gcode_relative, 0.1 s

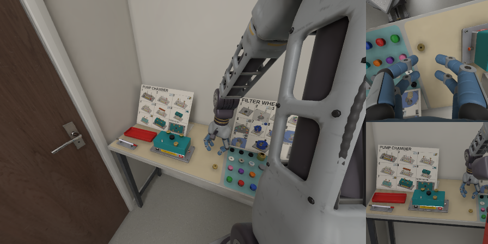R 655 -122 115, 1 0 -100, 78 63 0, 32, tips 18 -24 146, 18 24 147, -18 24 146, -18 -23 146. Base. Head -18 33. Camera 296 162 541, 80 -26 -54, -31 -95 0

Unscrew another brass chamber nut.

G91 G1 X10.7 Y8.7 Z3.9 A-0.1 B0.0 C-9.8 S32.6
